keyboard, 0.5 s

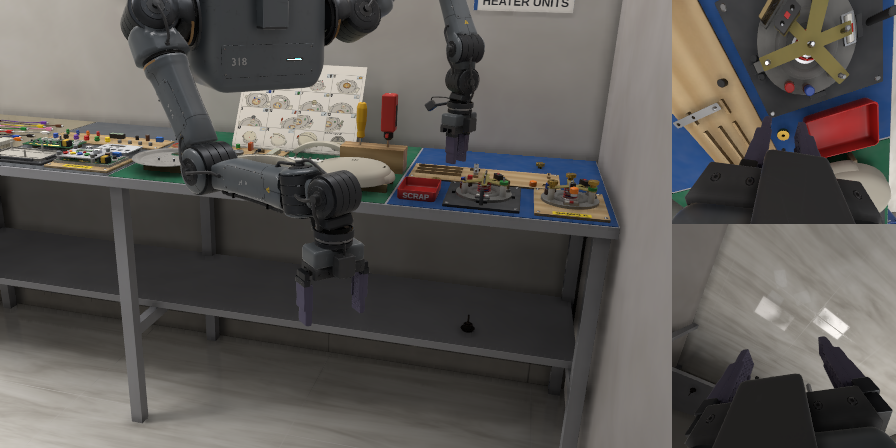R 4 534 1059, 0 100 0, -86 0 -50, 94. L 334 446 1806, 0 100 0, -72 0 -69, 35. Base. Camera 531, 1 34 94, 100 -2 0

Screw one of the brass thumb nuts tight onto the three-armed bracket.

L> a40 f13 w30 q15
